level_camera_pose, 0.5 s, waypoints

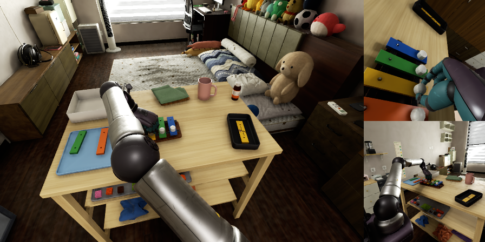R -135 549 548, 0 100 0, 100 0 -5, 9, tips 15 30 124, 15 64 126, 7 45 63, -10 42 56, -22 42 51. Camera 612, 0 67 75, 100 0 0
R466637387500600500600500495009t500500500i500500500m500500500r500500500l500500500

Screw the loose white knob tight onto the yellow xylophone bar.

R466637388500600500587500549018t500494500i500506500m500500504r500498504l500498503
